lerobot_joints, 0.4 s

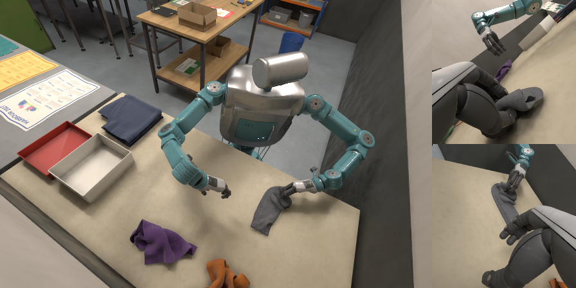R joints 90 36 -49 77 101 -97 -53, 580 -189 917, 0 0 -100, -7 100 0, 59, tips 15 10 124, 21 84 125, 4 84 125. L joints 63 64 -61 113 126 -30 -62, 505 137 823, 18 -53 -83, -27 78 -56, 9, tips 16 -38 122, 21 -61 124, 4 -63 124. Torso joints 155. Base. Camera 928 -207 1684, -62 0 -79, -9 99 7
{"right_j1.pos": 90.0, "right_j2.pos": 35.9, "right_j3.pos": -48.9, "right_j4.pos": 76.9, "right_j5.pos": 100.7, "right_j6.pos": -96.6, "right_j7.pos": -53.4, "right_grip.pos": 62, "right_thumb_x.pos": 15.1, "right_thumb_y.pos": 9.9, "right_thumb_z.pos": 123.9, "right_index_x.pos": 21.3, "right_index_y.pos": 83.9, "right_index_z.pos": 125.2, "right_middle_x.pos": 3.7, "right_middle_y.pos": 84.0, "right_middle_z.pos": 124.9, "left_j1.pos": 62.7, "left_j2.pos": 64.5, "left_j3.pos": -61.4, "left_j4.pos": 113.0, "left_j5.pos": 126.2, "left_j6.pos": -29.8, "left_j7.pos": -62.1, "left_grip.pos": 9, "left_thumb_x.pos": 16.3, "left_thumb_y.pos": -38.2, "left_thumb_z.pos": 121.8, "left_index_x.pos": 20.8, "left_index_y.pos": -60.9, "left_index_z.pos": 123.9, "left_middle_x.pos": 4.2, "left_middle_y.pos": -62.8, "left_middle_z.pos": 124.1, "t1.pos": 155.0, "forward.pos": 0.0, "left.pos": 0.0, "turn_left.pos": 0.0}

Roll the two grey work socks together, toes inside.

{"right_j1.pos": 90.0, "right_j2.pos": 35.9, "right_j3.pos": -48.9, "right_j4.pos": 76.9, "right_j5.pos": 100.7, "right_j6.pos": -96.6, "right_j7.pos": -53.4, "right_grip.pos": 62, "right_thumb_x.pos": 15.3, "right_thumb_y.pos": 9.6, "right_thumb_z.pos": 123.9, "right_index_x.pos": 21.2, "right_index_y.pos": 83.3, "right_index_z.pos": 125.2, "right_middle_x.pos": 3.8, "right_middle_y.pos": 83.5, "right_middle_z.pos": 124.9, "left_j1.pos": 62.4, "left_j2.pos": 64.1, "left_j3.pos": -61.5, "left_j4.pos": 112.8, "left_j5.pos": 126.1, "left_j6.pos": -29.7, "left_j7.pos": -62.4, "left_grip.pos": 0, "left_thumb_x.pos": 16.6, "left_thumb_y.pos": -50.3, "left_thumb_z.pos": 118.1, "left_index_x.pos": 20.5, "left_index_y.pos": -51.4, "left_index_z.pos": 121.6, "left_middle_x.pos": 4.1, "left_middle_y.pos": -57.3, "left_middle_z.pos": 123.1, "t1.pos": 155.0, "forward.pos": 0.0, "left.pos": -0.2, "turn_left.pos": 0.0}
